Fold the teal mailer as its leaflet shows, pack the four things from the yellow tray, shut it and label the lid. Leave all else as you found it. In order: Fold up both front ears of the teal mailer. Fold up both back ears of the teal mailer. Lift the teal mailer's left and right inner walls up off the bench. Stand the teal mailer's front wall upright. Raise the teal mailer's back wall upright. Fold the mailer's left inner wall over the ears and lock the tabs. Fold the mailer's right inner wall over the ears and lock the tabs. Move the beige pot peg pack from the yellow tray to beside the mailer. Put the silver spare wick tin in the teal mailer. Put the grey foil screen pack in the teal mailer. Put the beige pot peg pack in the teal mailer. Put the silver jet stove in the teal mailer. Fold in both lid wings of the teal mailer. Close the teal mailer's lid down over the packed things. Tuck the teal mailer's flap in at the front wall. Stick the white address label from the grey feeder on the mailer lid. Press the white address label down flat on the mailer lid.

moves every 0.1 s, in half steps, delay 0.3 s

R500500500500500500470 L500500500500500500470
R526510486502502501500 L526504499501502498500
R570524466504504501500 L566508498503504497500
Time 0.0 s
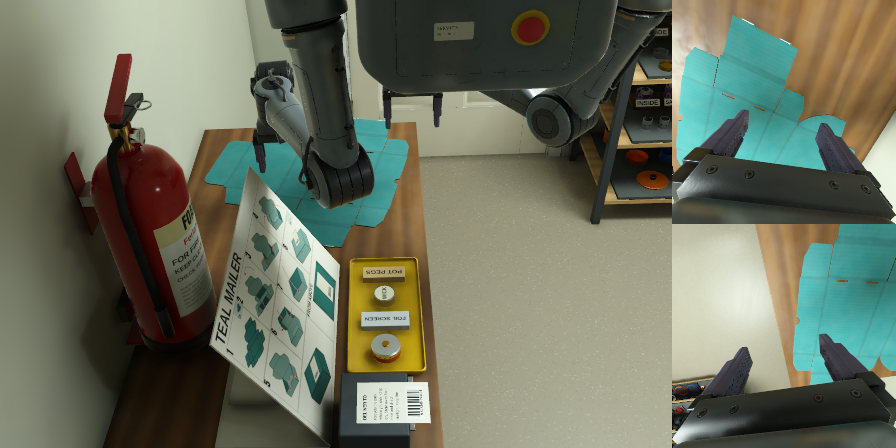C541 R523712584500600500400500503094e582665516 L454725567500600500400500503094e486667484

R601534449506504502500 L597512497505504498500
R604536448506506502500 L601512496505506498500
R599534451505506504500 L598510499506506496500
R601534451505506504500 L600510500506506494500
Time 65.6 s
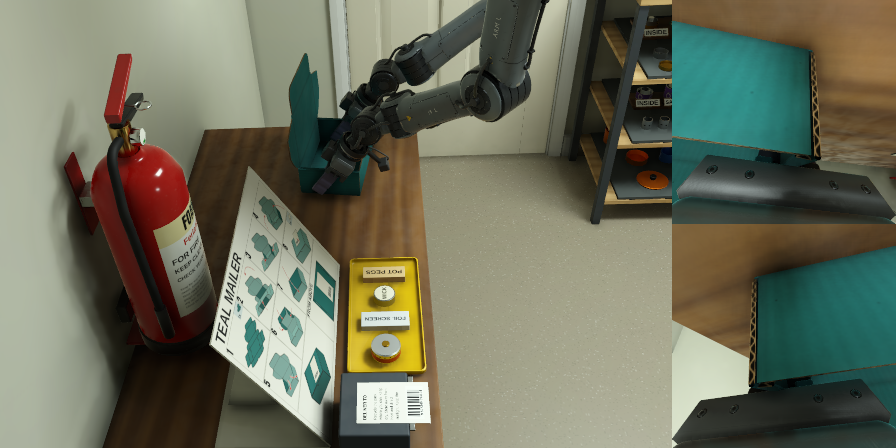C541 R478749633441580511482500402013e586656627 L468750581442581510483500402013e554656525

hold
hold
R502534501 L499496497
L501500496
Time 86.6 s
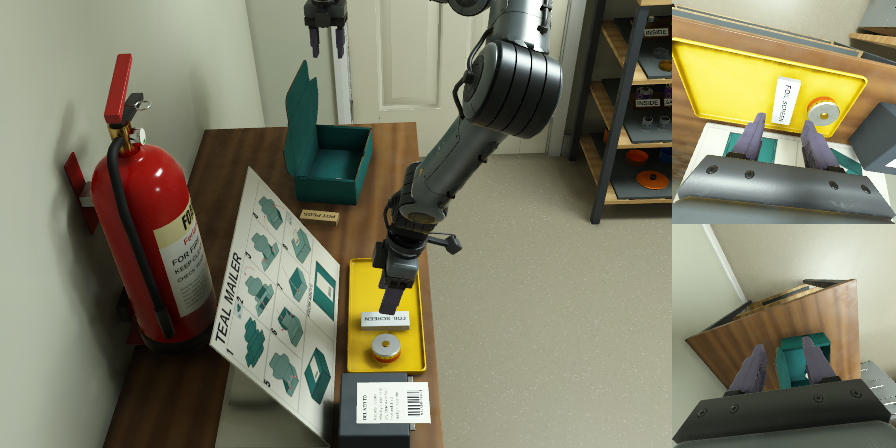C541 R477701649499600494598500482050e559654624 L504738477476597501498500400051e541605436

L503524499500500500500
hold
L500500500500500500497
hold
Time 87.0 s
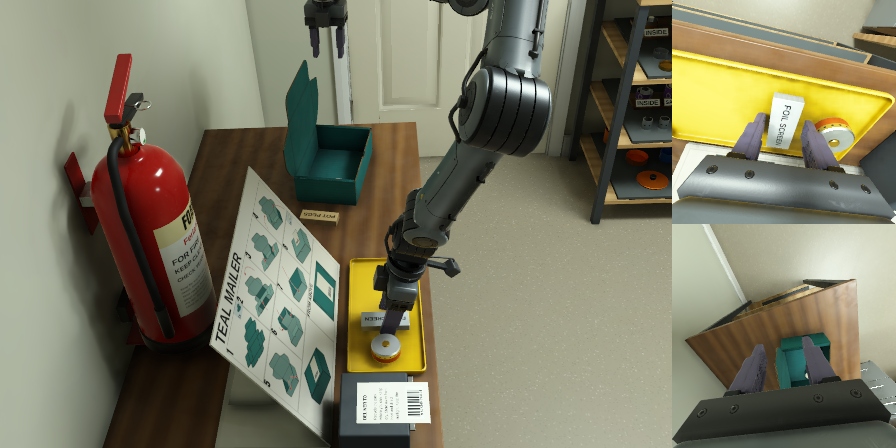C541 R477701649499600494598500482050e559654624 L503750477475597500498500400049e540616442

L500500500500500500497
hold
L500500500500500500497
hold
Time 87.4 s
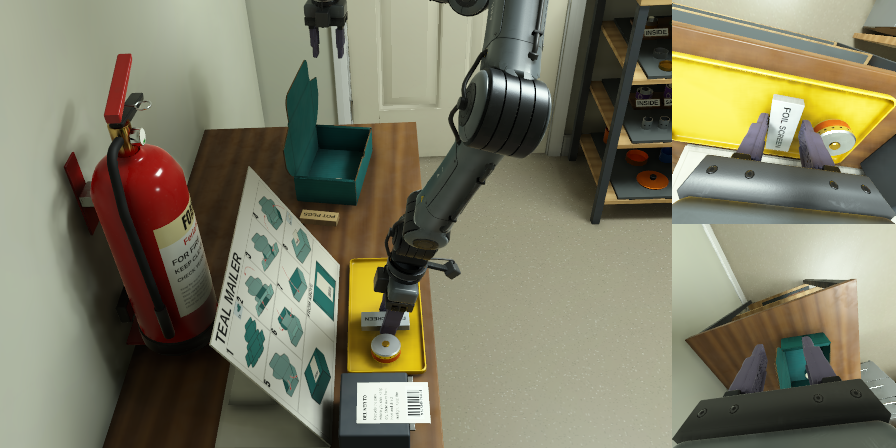C541 R477701649499600494598500482050e559654624 L503751477475597500498500400041e541617443

L500500500500500500497
hold
L500492506500500500497
L501454532
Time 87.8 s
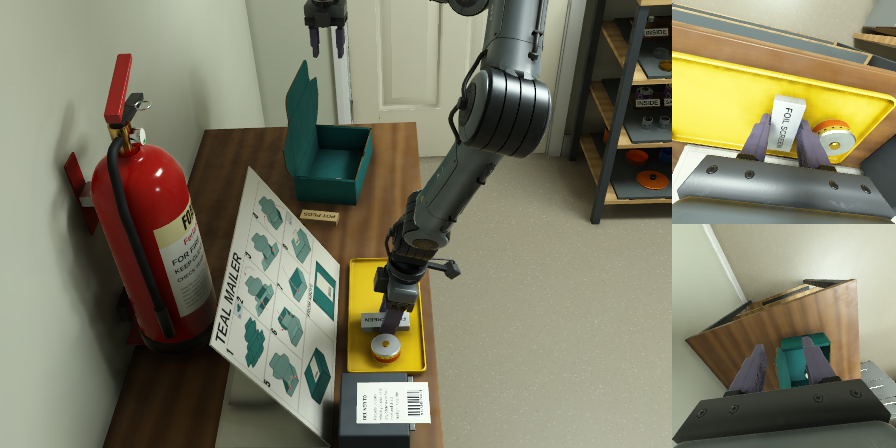C541 R477701649499600494598500482050e559654624 L503751477475597500498500400036e541617443

L498416563500502500500
L476426589500504500500
L454456609500506500500
L441476623500508500500e464550542
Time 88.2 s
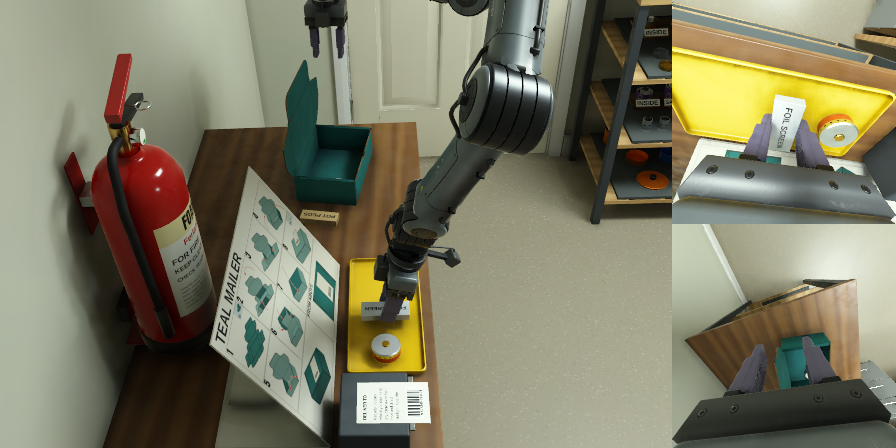C541 R477701649499600494598500482050e559654624 L504744482475597500498500400035e540615441

L438484620500508500500e457558555
L436486619500508500500
L438488620501508498500
L438488620500510500500
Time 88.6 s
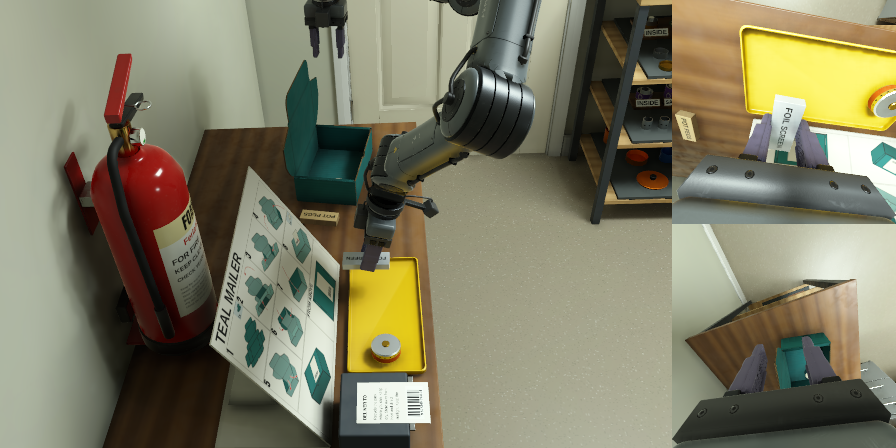C541 R477701649499600494598500482050e559654624 L494735506475597502493500400035e536618445

L436486617500510500500
L438486618500508500500e448544596
L442486619500506500500e448536602
L457490625500506500500e458532606
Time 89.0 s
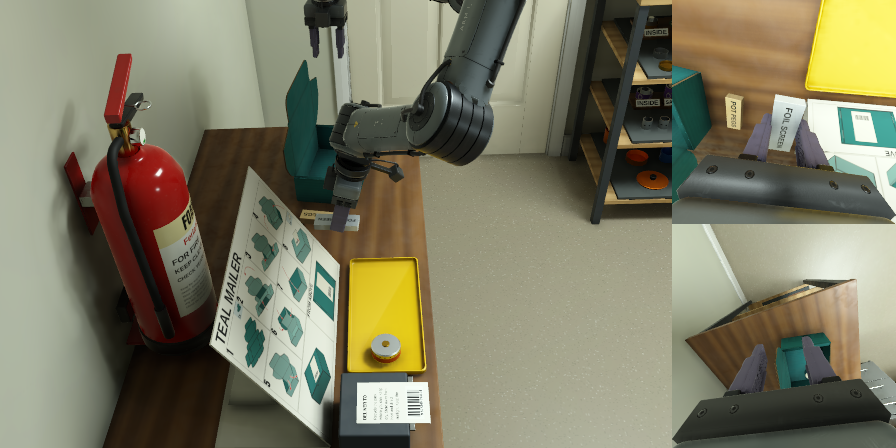C541 R477701649499600494598500482050e559654624 L480732532475597503486500401035e527631460

L479494629500506500500e469530608
L502496630e480526608
L519498630e491520607
L527500631e494514611
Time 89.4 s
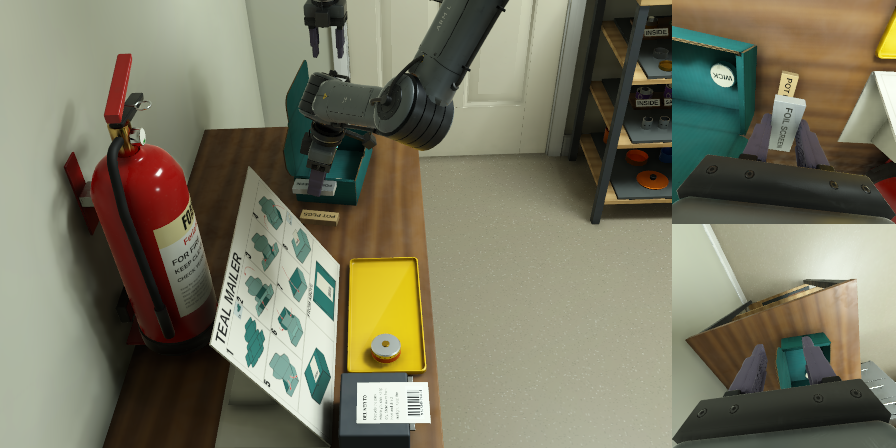C541 R477701649499600494598500482050e559654624 L469729559476597505481500402035e516640482

L528508627e497508609
L522546599e497500601
L514586562e502494590
L506598525500500500500e507494575
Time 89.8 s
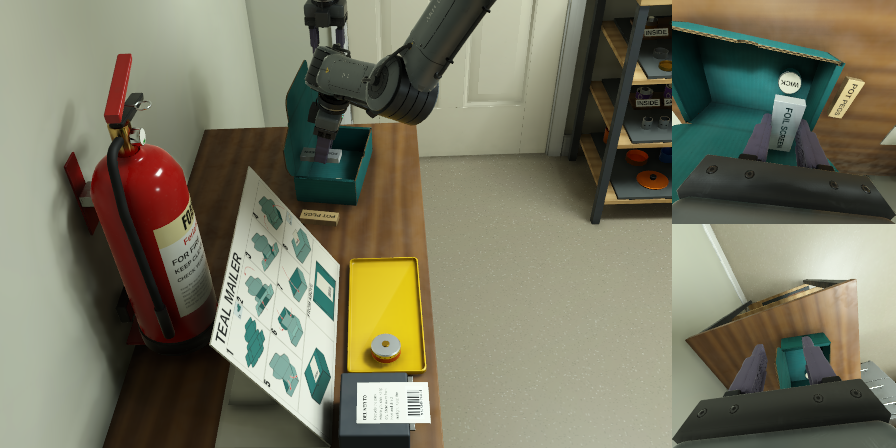C541 R477701649499600494598500482050e559654624 L473729588476597505480500402035e513644506

L500586506500500500510e512496562
L499552497
L499518497502500501500
hold
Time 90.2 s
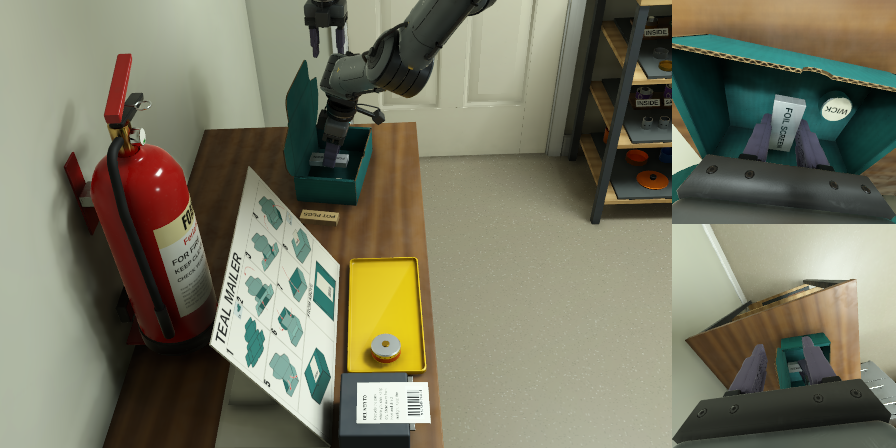C541 R477701649499600494598500482050e559654624 L475744600476597504480499402035e514644527

hold
hold
hold
hold
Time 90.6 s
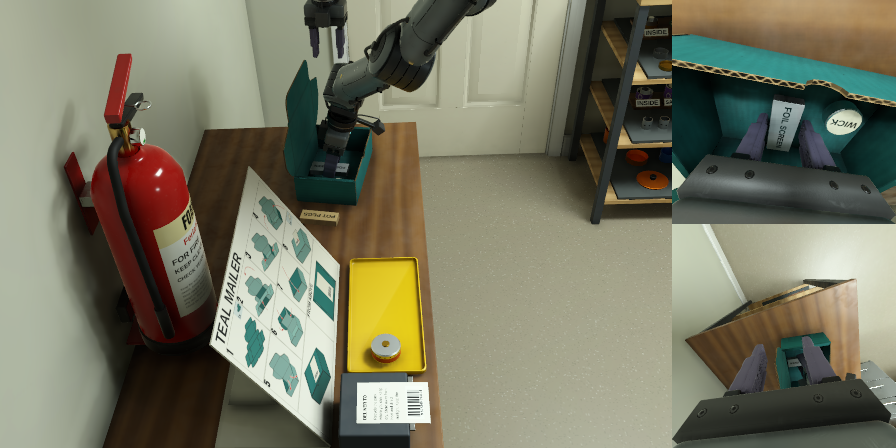C541 R477701649499600494598500482050e559654624 L475751600476597505480500402045e515643532

L502448501
L501398496
L491394465e488504417
L486420433
L480456403
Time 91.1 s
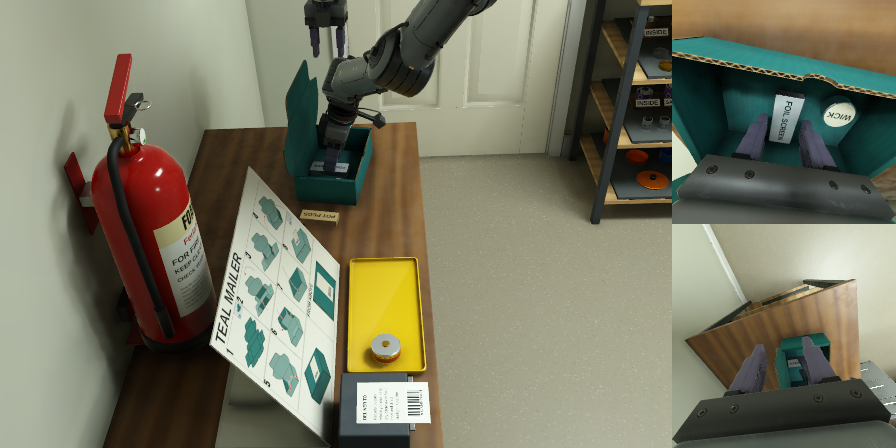C541 R477701649499600494598500482050e559654624 L476743600476597505480500402045e514644528

L476486385
L476500377e502486401
L478500379e503478403
L493498391e511480410
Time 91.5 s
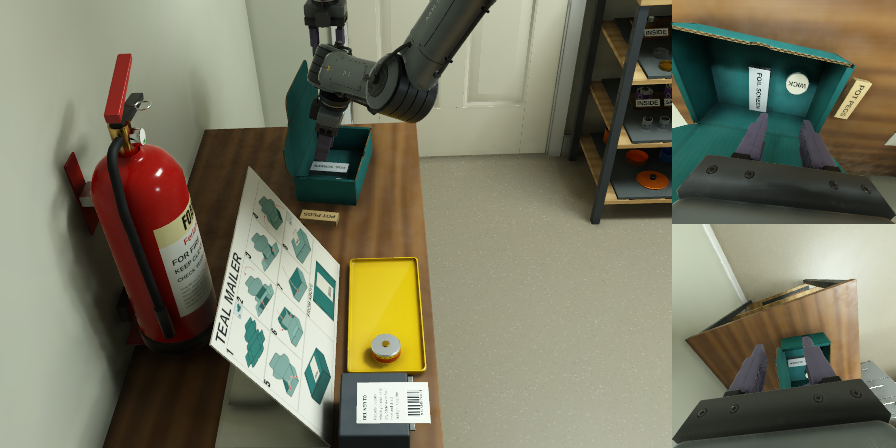C541 R477701649499600493598500482050e559654624 L472729584476597505480500402045e513645509

L509496410500502500500e516482421
L514496439e513486445
L508498467
L502500488
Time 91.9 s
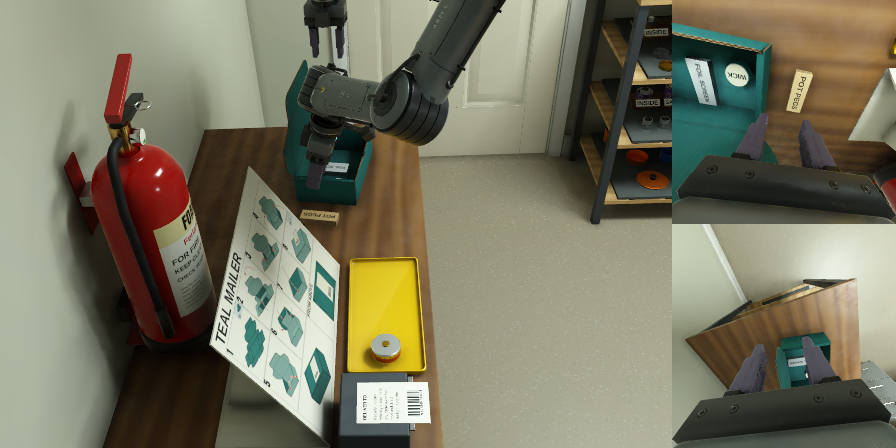C541 R477701649499600493598500482050e559654624 L469729559476597505480500402045e515641487

hold
hold
L498534506
L495570513
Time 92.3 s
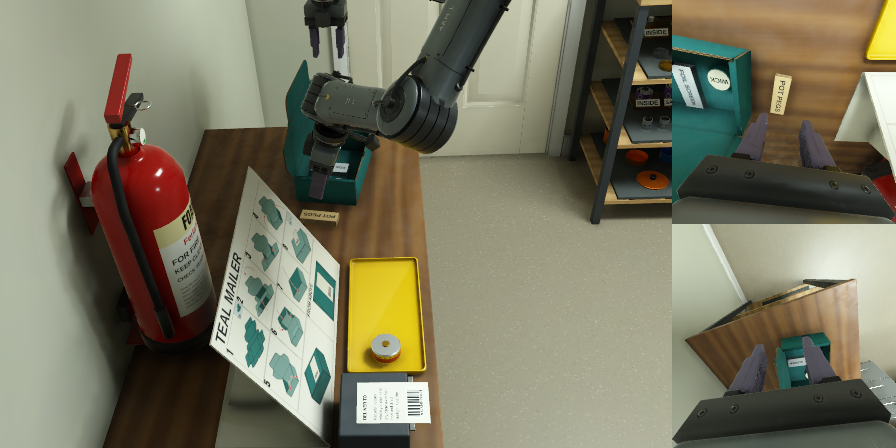C541 R477701649499600494598500482050e559654624 L471728553476597505479500402045e517639479

L497584514
L497580508500500500497
L499566502
L501548503e495506526
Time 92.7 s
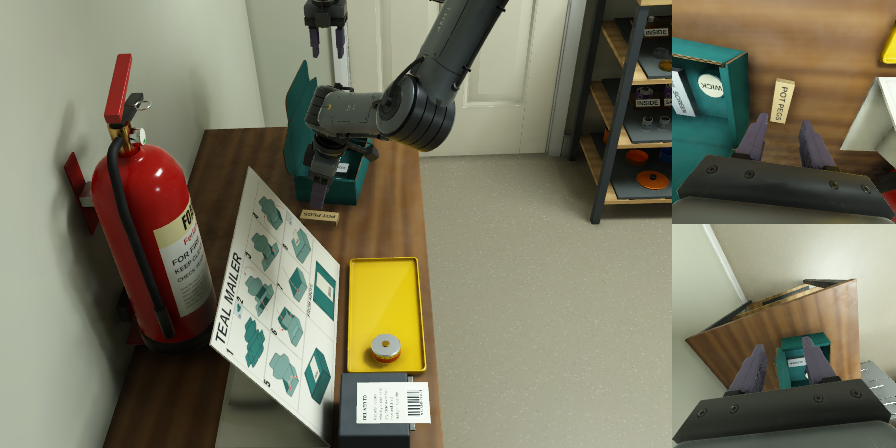C541 R477701649499600494598500482050e559654624 L470738554476597505480500402045e517640482

L500526500500500500496
hold
L500500500500500500497
hold
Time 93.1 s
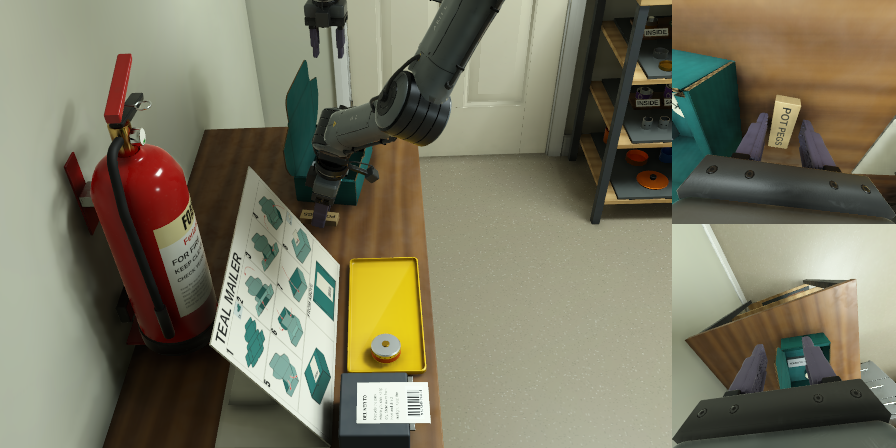C541 R477701649499600494598500482050e559654624 L470751555476597505479500402041e516643490

L500500500500500500497
hold
L500500500500500500497
hold
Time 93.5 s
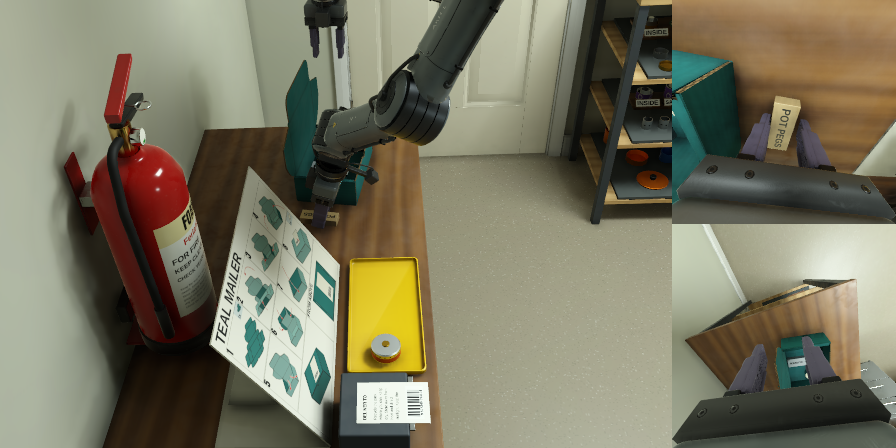C541 R477701649499600494598500482050e559654624 L470751555476597505480500402035e516643491

L500500500500500500497
hold
L500490500500500500497
L502442501
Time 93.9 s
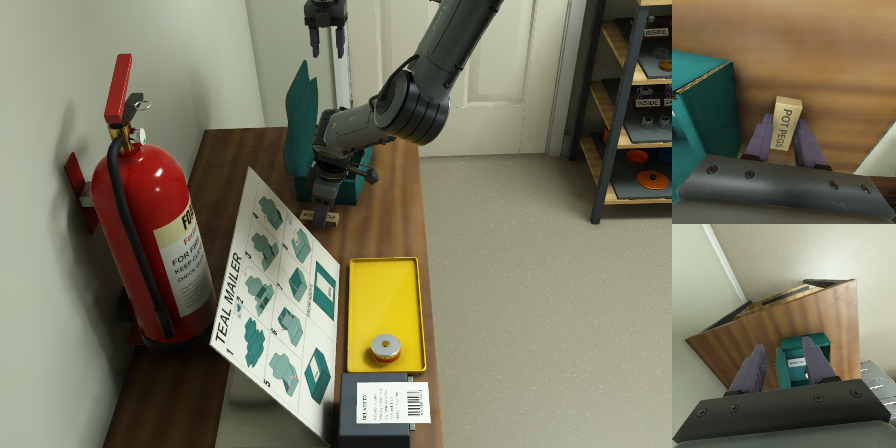C541 R477701649499600494598500482050e559654624 L470751555476597505480500402030e516643491

L502396505
L502392530e498490482
L508416567e492504527
L516454604e491518571
